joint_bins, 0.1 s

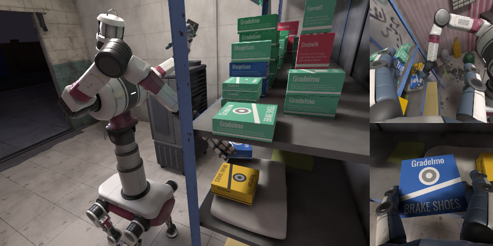R joints 127 2 32 100 -144 -34 -140, 680 -31 122, 80 18 -57, 21 -98 0, 117, tips 0 -70 146, 23 78 145, 0 65 149, -23 86 141. L joints 143 76 85 112 -19 -59 33, 362 183 530, 18 -95 -25, -90 -6 -42, 126, tips 0 76 145, 23 -74 147, 0 -74 147, -23 -74 147. Torso joints 262. Camera 873 -720 523, -46 80 -39, 88 47 -8

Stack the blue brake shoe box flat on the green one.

139 130 132 142 133 123 128 207 128 128 128 128 128 128 128 128 128 128 128 128 128 127 128 128 128 128 128 255 128 128 128 128 128 128 128 128 128 128 128 128 128
